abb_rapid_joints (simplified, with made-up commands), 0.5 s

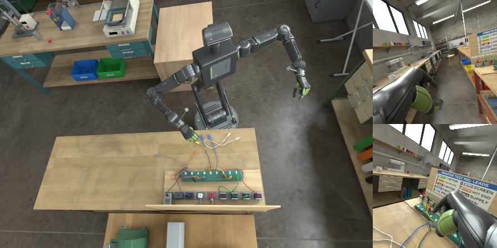R joints -28 70 31 118 87 -31 13, 455 -353 229, 42 45 -79, 88 0 48, 13, tips 15 27 125, 15 66 125, 6 44 74, -10 41 66, -21 39 59. L joints 90 93 -99 107 123 -14 -12, 494 388 230, 43 -46 -78, -88 0 -48, 20, tips 15 -22 124, 15 -71 126, 7 -43 74, -10 -40 66, -21 -39 60. Torso joints 467. Base. Camera 968 -463 1492, -45 5 -89, 40 91 -15
T_ROB_R: MoveAbsJ [-28.0,69.7,31.4,117.6,87.0,-30.6,12.5], v10, fine, tool0;
T_ROB_R: g_MoveTo 12.7;
T_ROB_R: Set_thumb [14.9,27.1,124.5];
T_ROB_R: Set_index [15.1,66.0,125.3];
T_ROB_R: Set_middle [6.3,43.6,74.0];
T_ROB_R: Set_ring [-9.8,40.6,66.1];
T_ROB_R: Set_little [-21.0,39.2,59.5];
T_ROB_L: MoveAbsJ [89.7,92.7,-99.0,106.7,122.9,-13.8,-12.3], v10, fine, tool0;
T_ROB_L: g_MoveTo 20.4;
T_ROB_L: Set_thumb [14.9,-21.8,124.4];
T_ROB_L: Set_index [15.1,-71.2,125.5];
T_ROB_L: Set_middle [6.7,-43.2,73.6];
T_ROB_L: Set_ring [-9.7,-40.1,66.0];
T_ROB_L: Set_little [-21.4,-38.9,59.5];
Set_torso [467.5];
Set_base [0.0,0.0,0.0];

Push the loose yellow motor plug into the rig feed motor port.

T_ROB_R: MoveAbsJ [-28.4,69.0,32.3,118.1,86.9,-31.2,12.3], v20, fine, tool0;
T_ROB_R: Set_index [14.6,66.3,125.6];
T_ROB_R: Set_middle [6.2,43.5,73.7];
T_ROB_R: Set_ring [-9.9,40.6,65.4];
T_ROB_R: Set_little [-20.7,39.3,59.6];
T_ROB_L: MoveAbsJ [89.8,93.4,-98.9,107.3,122.9,-13.9,-12.4], v20, fine, tool0;
T_ROB_L: g_MoveTo 20.5;
T_ROB_L: Set_thumb [14.6,-22.5,124.4];
T_ROB_L: Set_index [14.8,-71.6,125.4];
T_ROB_L: Set_middle [6.7,-43.2,73.0];
T_ROB_L: Set_ring [-9.7,-40.2,65.8];
T_ROB_L: Set_little [-21.4,-38.9,59.7];
Set_base [2.2,-0.9,0.1];
